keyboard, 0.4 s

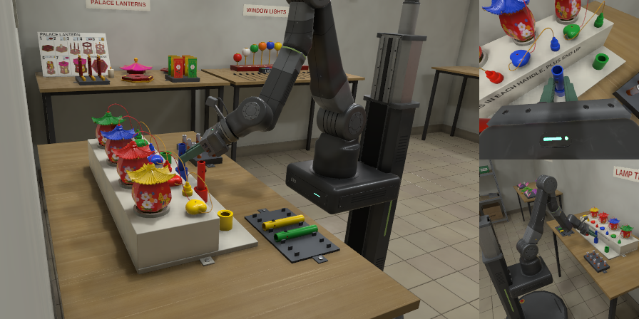R -128 379 1044, -81 58 6, 7 1 100, 18. Base. Camera 460, 2 34 94, 100 -5 0

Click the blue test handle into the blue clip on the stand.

> f7 w1 x17
